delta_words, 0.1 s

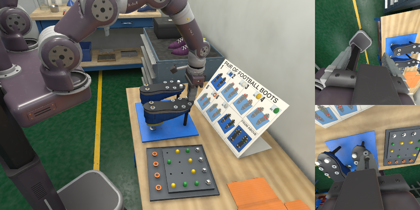R 164 516 725, 0 100 -1, 18 -1 -98, 14. L -284 333 984, 0 100 0, 99 0 -16, 94. Base. Camera 724, 2 62 79, 100 -3 0

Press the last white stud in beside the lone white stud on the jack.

R down 10 away 6 tipaway 0 close 14 L right 0 tipaway 0 B500500500
